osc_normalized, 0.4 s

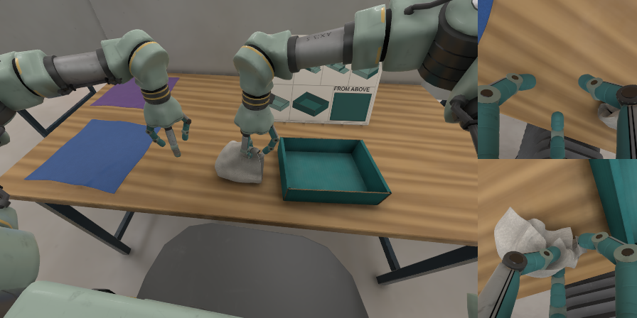R 474 32 894, 0 0 -100, -78 -63 0, 22, tips 0 -4 144, 33 19 147, -13 9 148. L 470 258 889, 0 0 -100, 87 -49 0, 60, tips 0 38 147, 33 -19 147, -33 -19 147. Base. Head 9 49. Camera 103 13 1278, 65 10 -75, 15 -99 0

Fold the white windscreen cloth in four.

[0.082, 0.035, -0.132, -0.003, 0.015, -0.001, 0.89, 0.000, 0.000, 0.000, 0.000, 0.000, 0.000, 0.000, 0.000, 0.000, 0.000, 0.000, 0.000, 0.000, 0.000, 0.000, 0.17, 0.000, 0.000, 0.000, 0.000, 0.000, 0.000, 0.000, 0.000, 0.000, 0.000, 0.000, 0.000, 0.000, 0.000]
